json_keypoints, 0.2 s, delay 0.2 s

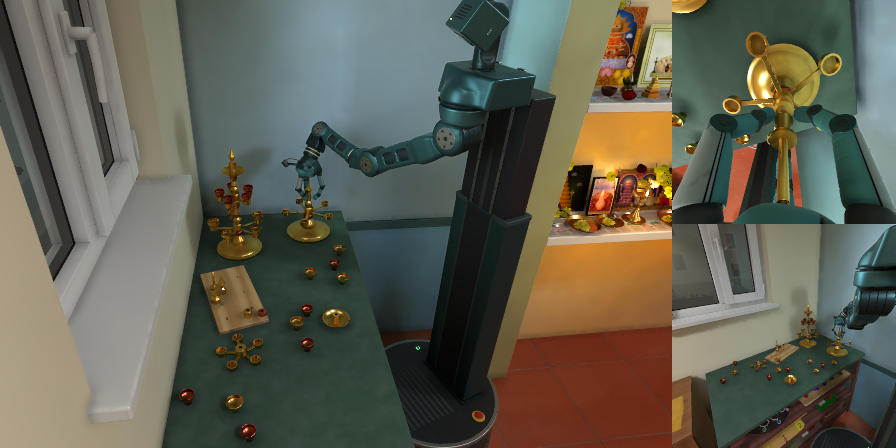R 295 -510 168, -1 0 -100, -94 -33 0, 27, tips 0 -21 153, 19 11 153, -20 11 153. Base. Camera 980 967 1019, -41 -75 -51, -89 46 3
{"arm": {"points": [296.1, -510.4, 287.5, 317.6, -502.0, 167.4, 272.9, -517.9, 167.7], "thumb": [0.0, -21.2, 152.7], "index": [19.4, 11.2, 152.9], "middle": [-19.5, 11.3, 152.9]}, "base": [0.0, 0.0, 0.000]}

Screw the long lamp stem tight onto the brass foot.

{"arm": {"points": [295.5, -510.6, 288.2, 307.3, -503.9, 168.2, 283.8, -516.4, 168.2], "thumb": [0.0, -15.1, 151.0], "index": [11.0, 6.8, 149.8], "middle": [-11.0, 6.8, 149.7]}}
